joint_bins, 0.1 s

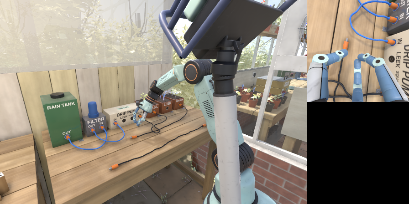R joints 17 14 94 41 59 -7, 529 -18 91, 26 46 -84, 87 -50 0, 19, tips 0 -36 146, 7 4 147, -8 3 146. Torso joints 134. Base. Camera -129 603 527, 61 -72 -32, -76 -65 1

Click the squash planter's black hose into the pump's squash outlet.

126 131 130 132 128 113 33 128 128 128 128 128 128 128 128 128 128 128 128 128
